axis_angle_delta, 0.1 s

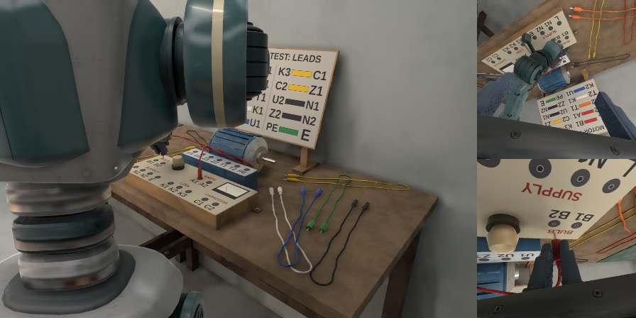R 549 26 92, 64 -11 -76, 16 99 0, 11. L 421 182 401, 32 -42 -85, 95 19 26, 110. Base. Camera -429 -255 456, 93 4 -37, 4 -100 0

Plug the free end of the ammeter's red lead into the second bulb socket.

right position: 0.0 0.0 -0.4; rotation: -0.72 0.52 0.46 0.1; gripper: 0.0
left position: 0.0 0.0 0.0
base: 0.0 0.0 0.0
